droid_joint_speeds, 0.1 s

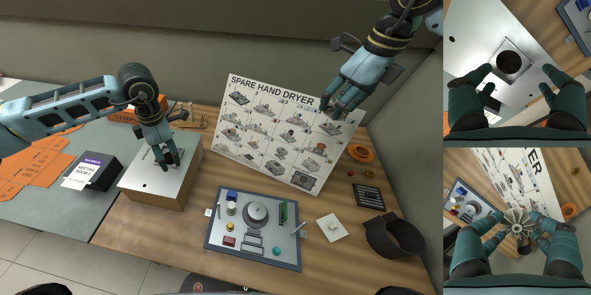R joints 110 58 -86 97 -78 105 -80, 478 -279 1126, 6 3 -100, 52 -85 0, 37, tips 19 -28 130, 19 26 131, -19 29 131, -19 -27 130. L joints 88 48 -85 110 -90 94 -88, 443 168 981, -1 0 -100, -86 -50 0, 78, tips 19 48 131, 19 -47 131, -19 -48 131, -19 48 131. Torso joints 698. Base. Camera 131 0 1392, 63 1 -78, 1 -100 0

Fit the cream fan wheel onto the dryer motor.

[-0.21, 0.15, -0.05, 0.72, -0.05, -0.31, 0.52, 0.80, 0.000, 0.000, 0.000, 0.000, 0.000, 0.000, 0.000, 0.000, 0.000, 0.000, 0.000, 0.000, 0.00, 0.00, 0.00, -0.01, 0.00, 0.00, -0.01, 0.29, 0.000, 0.000, 0.000, 0.000, 0.000, 0.000, 0.000, 0.000, 0.000, 0.000, 0.000, 0.000, 0.000, 0.000, 0.000, 0.00]
